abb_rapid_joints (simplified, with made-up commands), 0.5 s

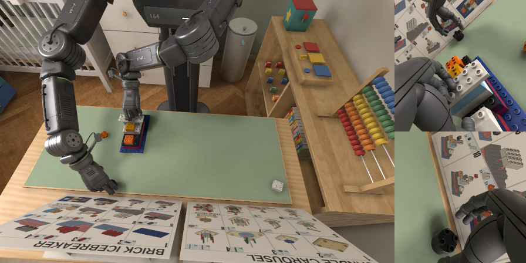R joints 63 26 -82 43 102 -40 -43, 647 -172 52, 0 0 -100, 71 71 0, 56, tips 13 5 104, 20 74 106, 5 74 105, -8 33 55, -18 33 50. L joints 85 -16 -122 93 48 -80 126, 377 -139 93, 2 0 -100, -100 -3 -2, 25, tips 13 -12 91, 14 -65 88, 5 -36 62, -8 -34 55, -18 -33 50. Torso joints 742. Base. Camera 803 132 700, -51 0 -86, -5 100 3
T_ROB_R: MoveAbsJ [63.3,25.6,-81.9,42.9,102.1,-39.6,-42.7], v10, fine, tool0;
T_ROB_R: g_MoveTo 56.2;
T_ROB_R: Set_thumb [12.6,4.9,104.5];
T_ROB_R: Set_index [19.9,73.5,105.6];
T_ROB_R: Set_middle [5.0,73.8,105.1];
T_ROB_R: Set_ring [-7.9,33.5,55.1];
T_ROB_R: Set_little [-17.8,32.9,50.1];
T_ROB_L: MoveAbsJ [84.6,-15.6,-121.5,93.3,48.1,-80.2,126.0], v10, fine, tool0;
T_ROB_L: g_MoveTo 25.4;
T_ROB_L: Set_thumb [13.1,-12.5,91.0];
T_ROB_L: Set_index [13.8,-64.6,87.7];
T_ROB_L: Set_middle [5.3,-36.4,62.3];
T_ROB_L: Set_ring [-8.0,-34.2,55.2];
T_ROB_L: Set_little [-17.9,-32.7,49.7];
Set_torso [741.5];
Set_base [0.0,0.0,0.0];

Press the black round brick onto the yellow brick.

T_ROB_R: MoveAbsJ [63.2,24.9,-81.3,41.3,102.9,-40.1,-44.0], v20, fine, tool0;
T_ROB_R: g_MoveTo 55.2;
T_ROB_R: Set_thumb [12.6,6.4,104.5];
T_ROB_R: Set_index [19.9,72.6,105.6];
T_ROB_R: Set_middle [5.0,72.3,105.1];
T_ROB_R: Set_ring [-8.0,33.6,54.3];
T_ROB_R: Set_little [-17.3,33.0,49.7];
T_ROB_L: MoveAbsJ [82.4,-15.7,-122.0,91.1,47.3,-79.4,124.9], v20, fine, tool0;
T_ROB_L: g_MoveTo 26.8;
T_ROB_L: Set_thumb [12.7,-12.3,91.4];
T_ROB_L: Set_index [12.8,-67.0,95.0];
T_ROB_L: Set_middle [5.3,-36.5,62.4];
T_ROB_L: Set_ring [-8.0,-34.3,55.3];
T_ROB_L: Set_little [-17.4,-32.9,49.1];
Set_torso [739.9];
Set_base [0.1,0.0,0.0];
